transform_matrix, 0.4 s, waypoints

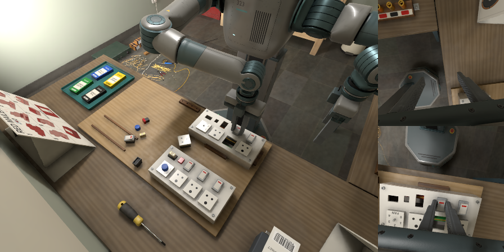R 457 165 77, 0 0 -100, 0 100 0, 24. L 364 417 166, 0 0 -100, 100 0 0, 90. Base. Camera 950 320 727, -48 -39 -79, -60 80 -3
right matrix: -1.000 0.001 0.005 0.457 0.001 1.000 0.004 0.165 -0.005 0.004 -1.000 0.077; gripper: 0.024
left matrix: -0.002 1.000 -0.001 0.364 1.000 0.002 0.000 0.417 0.000 -0.001 -1.000 0.166; gripper: 0.090
base: 0.000 0.000 0.000

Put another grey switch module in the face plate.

right matrix: -1.000 0.000 0.000 0.458 0.000 1.000 0.002 0.166 0.000 0.002 -1.000 0.076; gripper: 0.034
left matrix: 0.008 1.000 0.003 0.363 1.000 -0.008 0.001 0.417 0.001 0.003 -1.000 0.167
